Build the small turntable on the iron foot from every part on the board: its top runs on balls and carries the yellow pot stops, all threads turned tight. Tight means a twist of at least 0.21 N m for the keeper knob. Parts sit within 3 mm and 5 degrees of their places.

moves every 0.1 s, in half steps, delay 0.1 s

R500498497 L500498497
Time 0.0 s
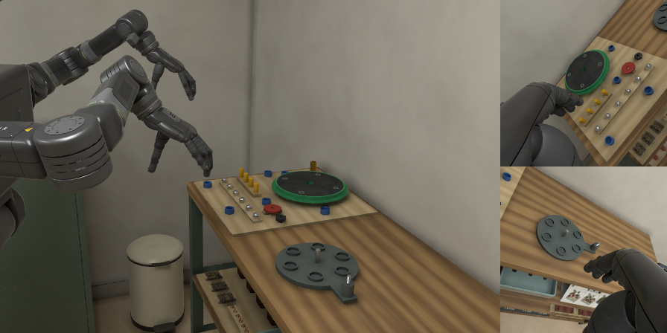C521 R467603513500600500600500503096t515488623i521606624m504606625r487607622l472604602e438568434 L447589623500600500400500497096t515512623i521394624m504394625r487393622l472396602e362575658

hold
Ri501500500r500489501l500498501
Ri502500500m501500500r500458494l502476507
Ri502500500m502500500r502437467l506446496
Rm502500500r503450448l507439468
Rl505462455
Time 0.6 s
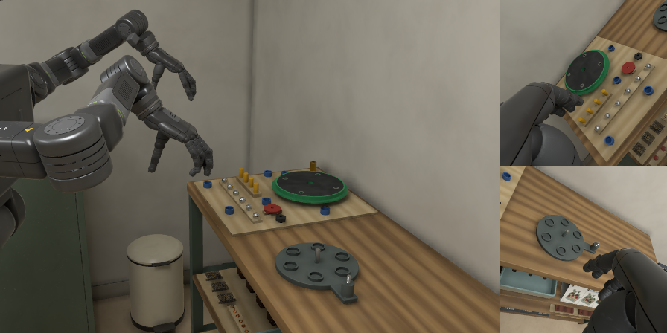C521 R467603513500600500600500503096t515488623i523605624m505606625r488562613l474576609e438568434 L447589623500600500400500497096t515512623i521394624m504394625r487393622l472396602e362575658

Rl501489465
Rl500500486
Rr500501495l501500495
Rl501501497 B501501503
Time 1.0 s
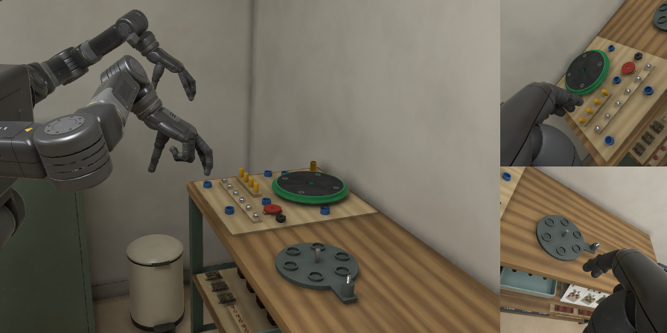C521 R467603513500600500600500503096t515488623i523606624m506606625r490539571l478538563e438568434 L447589623500600500400500497096t515512623i521394624m504394625r487393622l472396602e362575658

Rl500501497 B505504510
Rl500501499 B510508520
B515512530
B519517540
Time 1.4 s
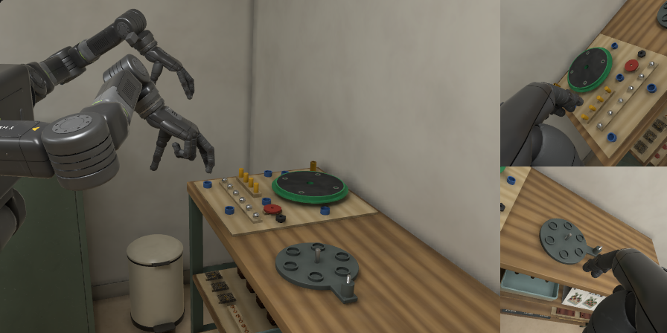C521 R468603517500600500600500506096t515488623i523606624m506606625r490540566l479539560e442568438 L445588626500600500400500494096t515512623i521394624m504394625r487393622l472396602e360575660

B523521550
B527524558
B530527564
B533530571
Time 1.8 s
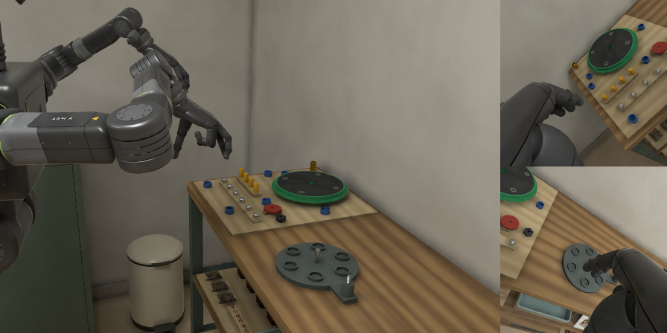C521 R477603542500600500598500519096t515488623i523606624m506606625r490541566l479539560e462568459 L439588646500600500402500480096t515512623i521394624m504394625r487393622l472396602e350575668

L500498500 B535532575
B536533579
B537535581
B537535583
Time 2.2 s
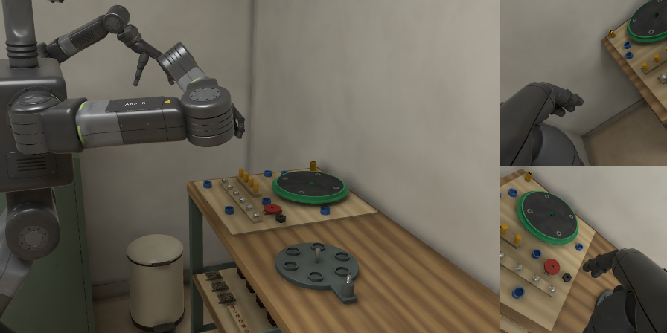C521 R483603582500600500592500540096t515488623i523606624m506606625r490541566l479539560e486568498 L424588676500600500409500460096t515512623i521394624m504394625r487393622l472396602e331575677

B538535582
B536534580
B536533577
B533531573
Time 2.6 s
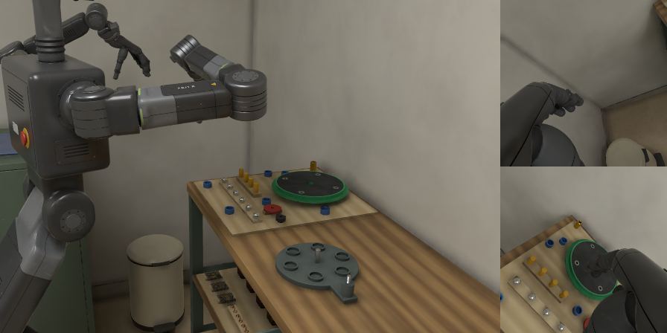C521 R479603627500600500579500561096t515488623i523606624m506606625r490541566l479539560e503568546 L399588703500600500421500439096t515512623i521394624m504394625r487393622l472396602e309575682

B532529568
R499498494 B528526561
B525522554
B521518545
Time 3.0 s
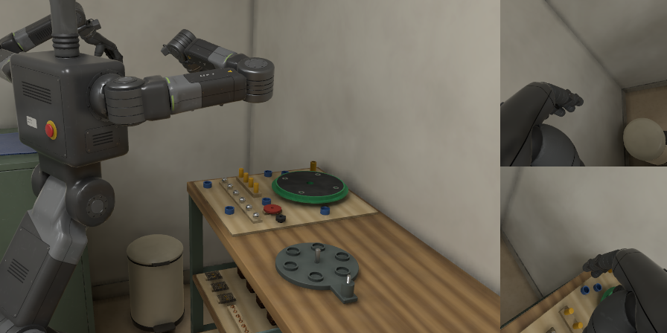C521 R468603662500600500565500576096t515488623i523606624m506606625r490541566l479539560e507568587 L374588721500600500435500424096t515512623i521394624m504394625r487393622l472396602e290575682

B517515536
B512511526
B507506516
hold
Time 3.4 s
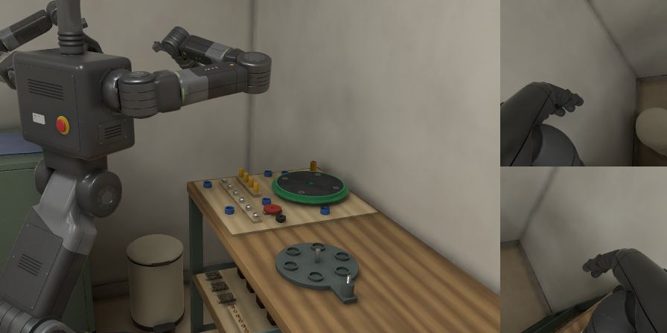C521 R458603680500600499556500583096t515488623i523606624m506606625r490541566l479539560e506568610 L358589728500600500444500417096t515512623i521394624m504394625r487393622l472396602e280575680

hold
hold
hold
hold
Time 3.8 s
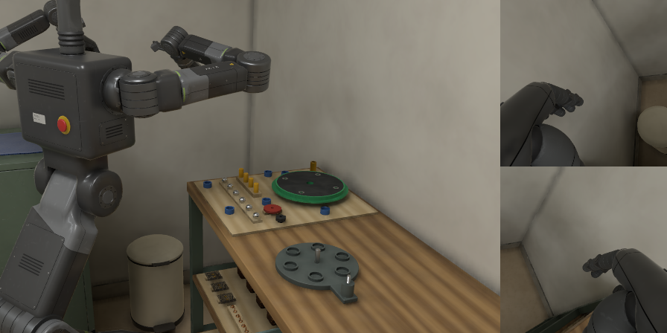C521 R458603681500600500555500583096t515488623i523606624m506606625r490541566l479539560e506568612 L357588728500600500445500417096t515512623i521394624m504394625r487393622l472396602e279575680

hold
hold
hold
hold
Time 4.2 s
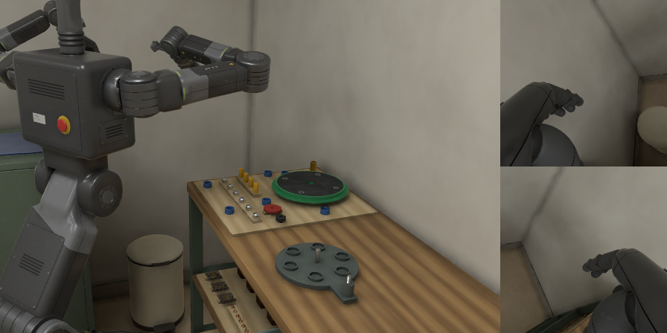C521 R457603682500600500555500583096t515488623i523606624m506606625r490541566l479539560e506568613 L356589729500600500445500417096t515512623i521394624m504394625r487393622l472396602e279575680

R520504498500504500500t500503501i500494501m500497500 L502506510500488500500e508514512
R538510501500510500500t500509501i500488501m500491500 L502518525500476500500e518530525
R561516501500512500500t500512501i500486501m500488500 L502532538500468500500e522540526
R576524503500512500500t500511500i501488500m500488500 L500544544502468501500e519536521
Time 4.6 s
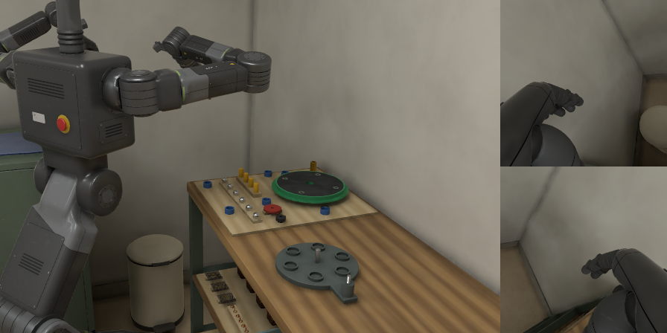C521 R461604682500600500558500582094t515491624i523599625m506603625r490541566l479539560e507568611 L356590731501600500451500413096t515512623i521394624m504394625r487393622l472396602e280578682

R590524502500512500500t500511500i501489500m500488500 L497558541502468501500e509522508
R598532501500512500500t500513500i500489500m500488500 L496568533502468501500e498512499
R604534500501512498500t500514500i500489500m500488500 L493572518500468500500
R605538501500512500500t500512500i500488500m500488500 L493566505500468500500
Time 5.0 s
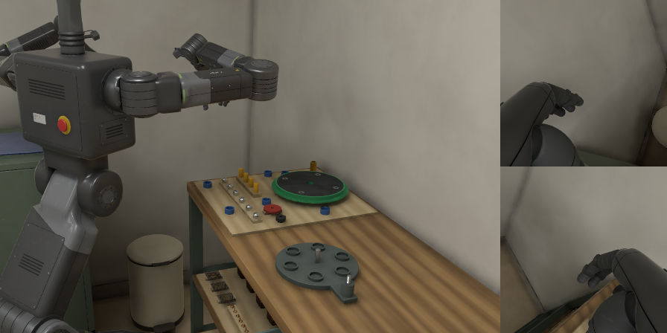C521 R477609683500600499564501577063t515507624i524583626m506586625r490541566l479539560e512572602 L356602739500600500472500404096t515512623i521394624m504394625r487393622l472396602e283583684

R602536502502512501500t500510500i500495500m500488500 L494548495502468501500
R602540502502512501500t500508500i500495500m500495500 L496536492502470501500
R602542502501512498500t500502500i500497500m500495500 L498520493500480500500
R604544503501512498500t500503500
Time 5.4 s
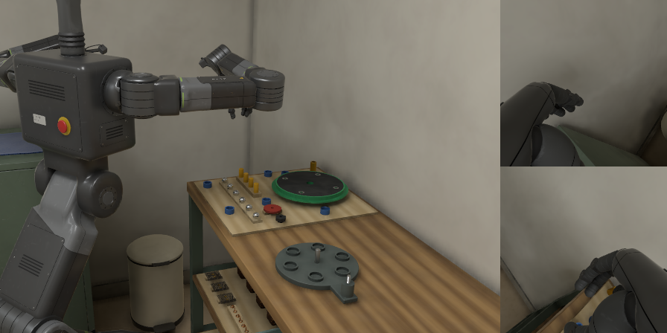C521 R498617683499600499570501571037t515520624i524573626m506573625r490541566l479539560e515577594 L355613740500600500494500400096t515512623i521394624m504394625r487393622l472396602e283585684

R602544502501510498500t500506499i499495499m500495499r500500499l500500499
R601544500501510498500t500501500i500499500m500499500r500499500
R600544502501512498500t499500500i500501500m500501500
R598546504500512500500t500498500
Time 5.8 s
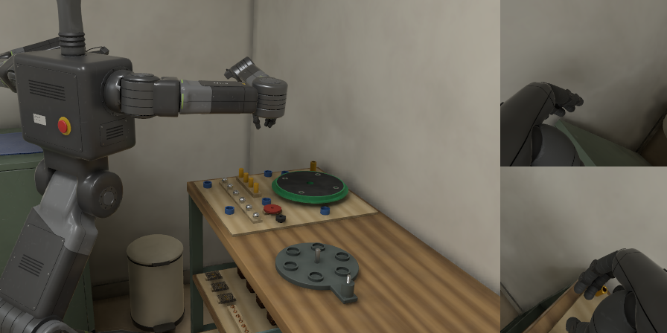C521 R519627684500600499576500565029t515525624i523568625m506569625r490540566l479539559e516581589 L355614740500600500498500400096t515512623i521394624m504394625r487393622l472396602e283585684

R598546504500512500500
R600548502501512498500r500501500
R598546501501512498500
R595546501501512498500
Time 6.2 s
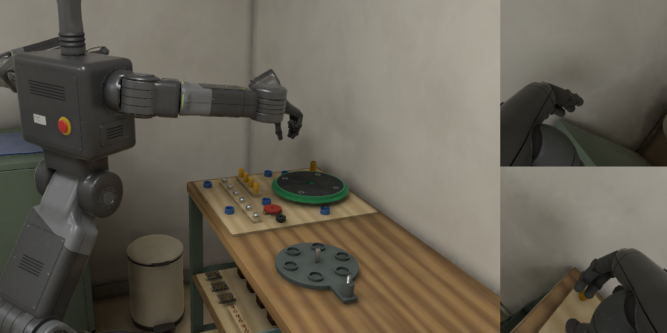C521 R539636685500600499581501559032t515523624i524570625m506571625r490540566l479539559e516585591 L355614740500600500497500400096t515512623i521394624m504394625r487393622l472396602e283585684

R584540502503512500500l500500501
R571536502503512500500
R554524503501512498500
R541518500501512498500
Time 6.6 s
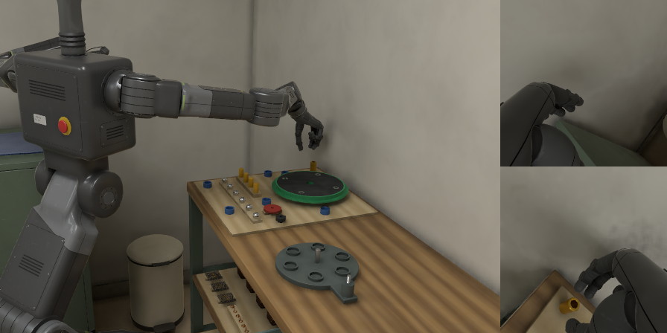C521 R556645685499600500585501552032t515523624i524570625m506571625r490540566l479539560e513588596 L355614740500600500497500400096t515512623i521394624m504394625r487393622l472396602e283585684

R521508499
R510502498
hold
Rm500504501
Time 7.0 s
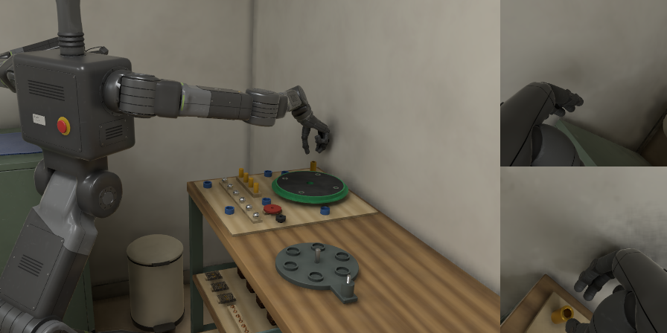C521 R561648686500600500588500548031t515523624i524570625m506567625r490541566l479539560e512590600 L354614740500600500497500400096t515512623i521394624m504394625r487393622l472396602e283586684

Rm500505501
Rm500506501
Rm500507500
L505498497
Rm500508501 L505496497
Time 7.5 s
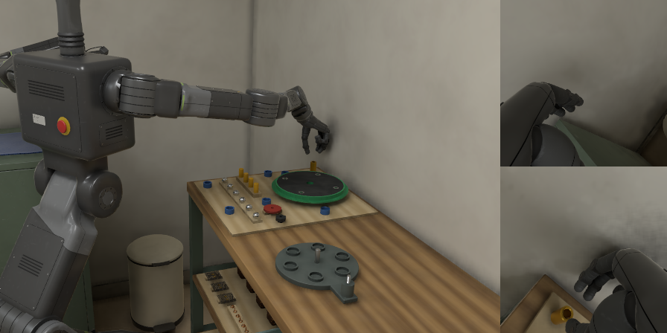C521 R561648686501600501588499548031t515523624i524570625m506567625r490541566l479539560e512590600 L354614739500600500497500400096t515512623i521394624m504394625r487393622l472396602e283586684

hold
Rm500509501
hold
hold
R512512495m500509501
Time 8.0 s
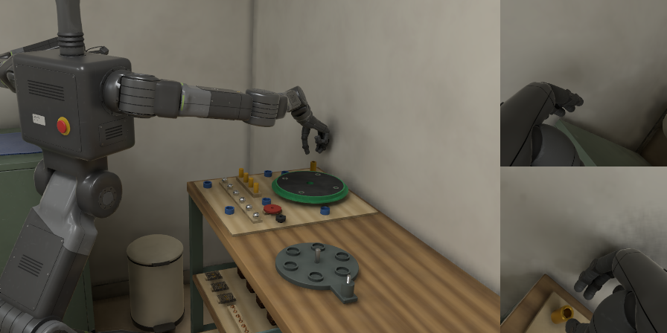C521 R561648685501600501588499548032t515523624i524570625m507569625r490541566l479539560e512590600 L355614739500600500497500400096t515512623i521394624m504394625r487393622l472396602e284586685

R515528492
R515546489
R515552492t500502500i500497500m499501500
R514548493t500507500i500491500m499496500
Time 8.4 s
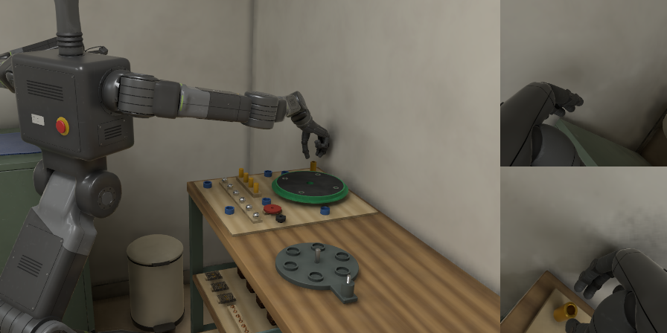C521 R561653685502600501588498548032t515523624i524570625m507570626r490541566l479539560e512592599 L354614739500600500497500400096t515512623i521394624m504394625r487393622l472396602e284586685

R511536496t500511500i500489500m500495500
R507520498i500494500m500496500
Rt500500501i500496499m500497500
R501500498t501502499m500500499r500500499l500500499
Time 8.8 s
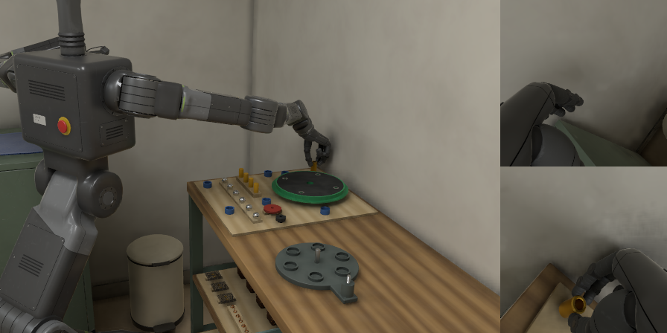C521 R563659684501600501588499548016t514530625i524562626m506561625r490541566l479539560e510595600 L355614739500600500497500400096t515512623i521394624m504394625r487393622l472396602e284586685

Rt502508497i499494498m500499499r500500497l501500497
Rt502514495i498493498m500498499
R501498498499500502500m500499500r500500497l501501497
Rt502513496i498491497m500497499r500500497l501500497
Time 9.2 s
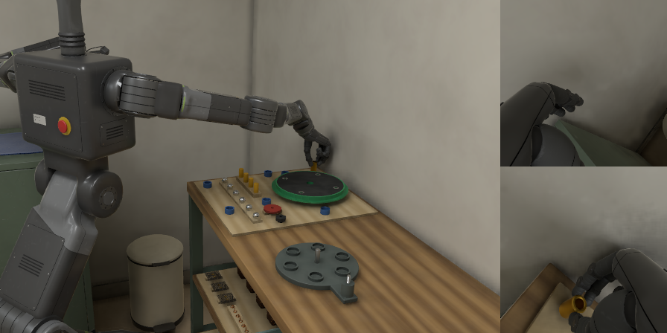C521 R563659684500600500588499548014t515532623i524562626m506559624r490540564l479539557e510595601 L355614739500600500497500400096t515512623i521394624m504394625r487393622l472396602e283586685

Rt502510497m500498499
R500488497t502512497i499490497r500500497l500500498
R500472497t502508498i499492498m499500500r500500497l500500498
R499448494l500500498
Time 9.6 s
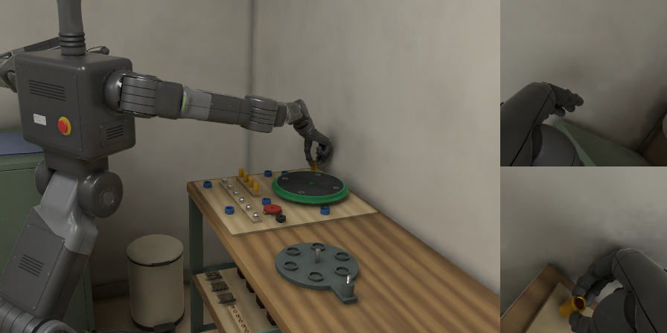C521 R563658684500600500588500548013t514532624i524562626m506559624r491540560l479539554e510594601 L355614739500600500497500400096t515512623i521394624m504394625r487393622l472396602e283586685

R499430486r499501497l500501498
R497420466500506500500t502510497i498491497m500499500
R495424437500514500500t502508498i499492497l500501499
R493442411500520500500t502509498i499491497r500501499l500501499
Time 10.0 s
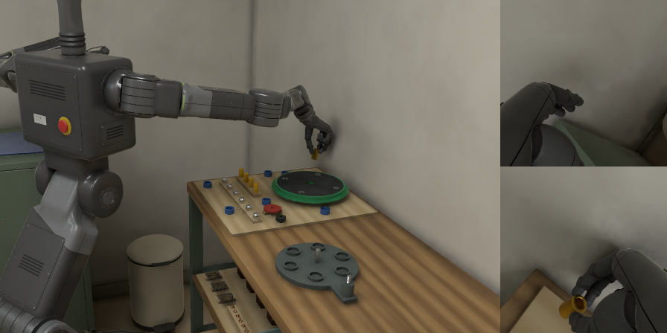C521 R563645680500600500589500545014t514532624i524562626m506559624r490541557l479540552e513589596 L355614739500600500497500400096t515512623i521394624m504394625r487393622l472396602e283586685

R492466394500522500500t503511497m500498499
R489488387499524502500t503513496i498490497r500501499l500501499
R489496385500524503500r500501499
R488498386500522503500i498489497m500498500
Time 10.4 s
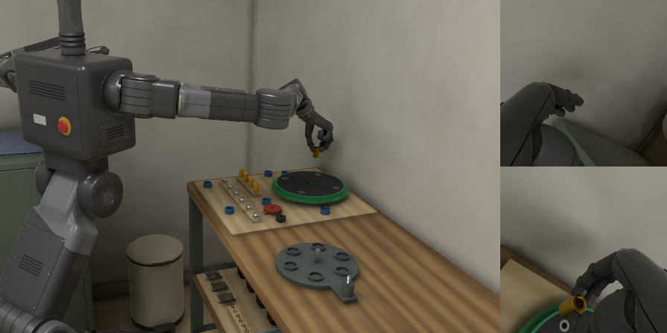C521 R561639659501600500595499531013t515532624i524562626m506558624r490542556l478542551e518585577 L355614739500600500497500400096t515512623i521394624m504394625r487393622l472396602e283586685

R488498386499522502500
R488498386499524502500
R489498385499524502500
R491498386500524500500
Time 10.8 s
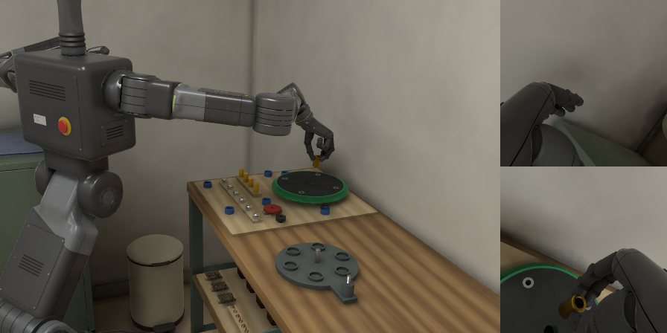C521 R558638637500600500599500515013t515532624i525562626m506558625r490542556l478542551e518583557 L355614739500600500497500400096t515512623i521394624m504394625r487393622l472396602e283586685

R489498387500524500500
R491498386499524502500
R489498387499522502500
R489498387499522502500i497488496r500501500
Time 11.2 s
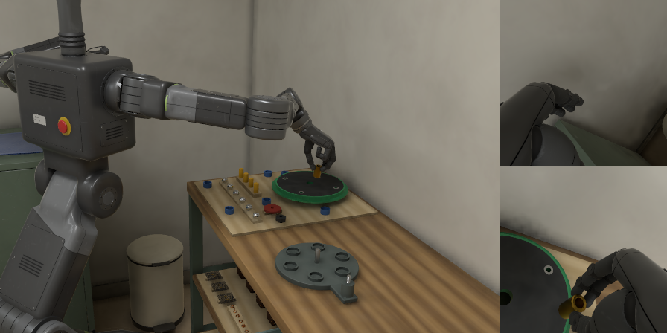C521 R556638614500600500600500499013t515532624i525562626m506558625r490542556l478542551e514580539 L355614739500600500497500400096t515512623i521394624m504394625r487393622l472396602e283586685

R488500389499522502500
R488500389499524502500
R490500390500524500500
R491500389500524500500
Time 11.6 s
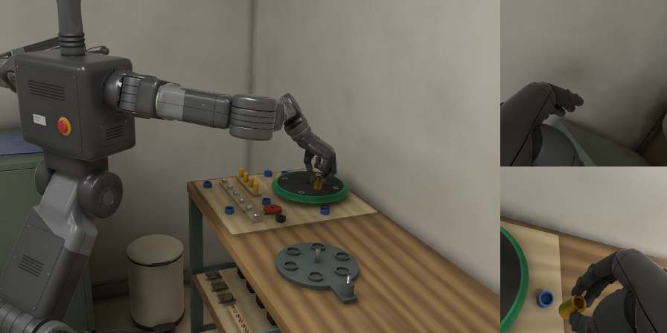C521 R554638591500600500598500483013t515532624i524562626m506558625r490543556l478542551e505576523 L355614739500600500497500400096t515512623i521394624m504394625r487393622l472396602e283586685

R491500389500522500500
R490502390499522502500e443478440
R489502387497522500500e439484442
R491502391500522500500
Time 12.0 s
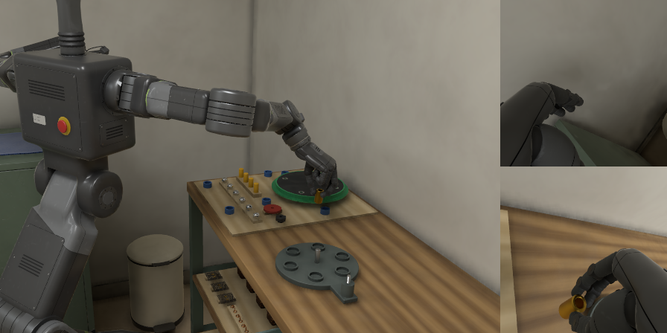C521 R551639568500600500594500467013t515532624i524562626m506558625r490543556l478542551e494570510 L355613739500600500497500400096t515512623i521394624m504394625r487393622l472396602e283586685

R491504389499524502500
R491504391499524502500
R491504391498524499500e440482463
R492504397498524499500e443488466
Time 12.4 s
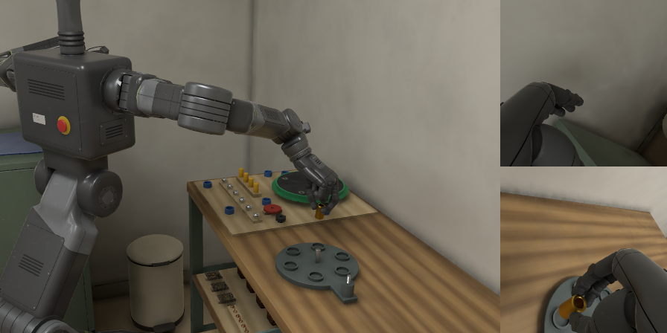C521 R549640546500600500588500452013t515532624i524562626m506558625r490543556l478542551e482566500 L355613739500600500497500400096t515512623i521394624m504394625r487393622l472396602e283585684

R492502410500522500500e454492475 Le503508503
R493502424499522502500
R495504444499524502500
R498502465500520500500
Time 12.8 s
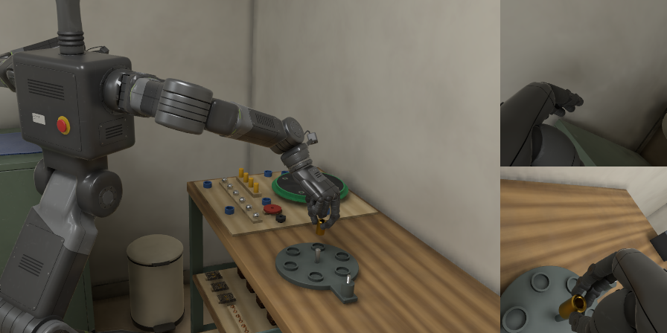C521 R547641528500600500579500439013t515532624i524562626m506558625r490543556l478542551e472564495 L355614739500600500497500400096t515512623i521394624m504394625r487393622l472396602e284586685

R500500484
Rt504512497i498487495
hold
hold
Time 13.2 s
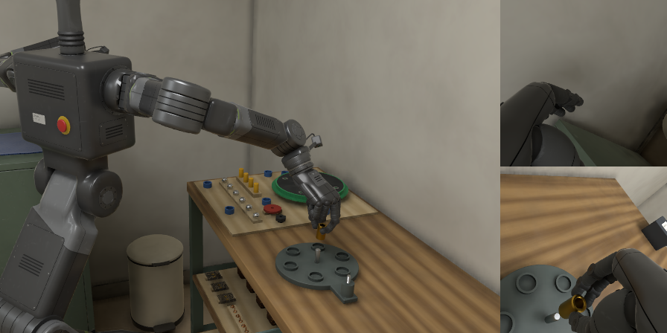C521 R547641524500600500575500434013t515532624i524561626m506558625r490543556l478542551e471564495 L355613739500600500497500400096t515512623i521394624m504394625r487393622l472396602e284586685

hold
hold
R502496504
hold
hold
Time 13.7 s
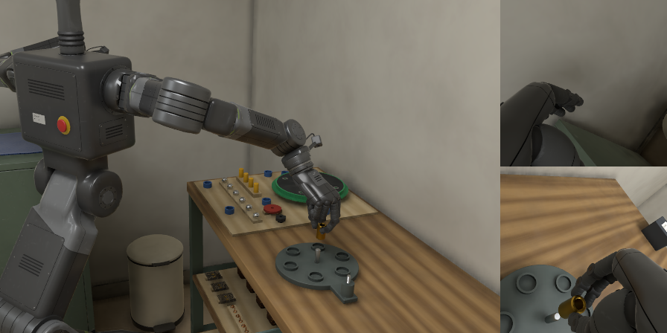C521 R547641525500600500575500434013t515531624i525560625m506557624r490543556l478542551e471564495 L355613739500600500497500400096t515512623i521394624m504394625r487393622l472396602e284586685

R500498503
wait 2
R496512502498500499500
R492528501497500497500
R490542502495500496500e509512502
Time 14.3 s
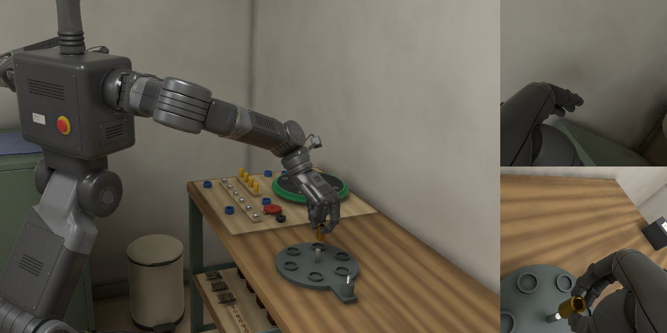C521 R547643525501600500575499434013t515531624i525560625m506557624r490543556l478542551e471564495 L355613739500600500497500400096t515512623i521394624m504394625r487393622l472396602e284586685

R493548502497500495500e512516505
R497550503497500495500e518514507
R499546502e519510508
R500534503e515510507
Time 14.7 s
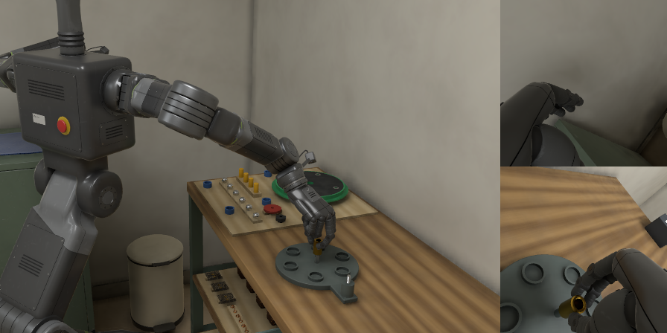C521 R546653525504600497575495434013t515531624i525561626m506557624r490543556l478542551e474566496 L355613739500600500497500400096t515512623i521394624m504394625r487393622l472396602e284587685

R500526503t504512497i497490497m501501500
Rt503510497i498491497
Ri498491497m501501500
R500498500t503509498
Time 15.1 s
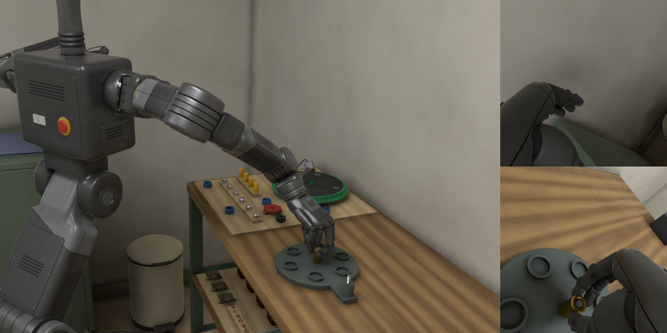C521 R546657525504600497575495434014t515531624i524561626m506559625r490543556l478542551e477568497 L355613739500600500497500400096t515512623i521394624m504394625r487393622l472396602e284587685

hold
hold
hold
hold
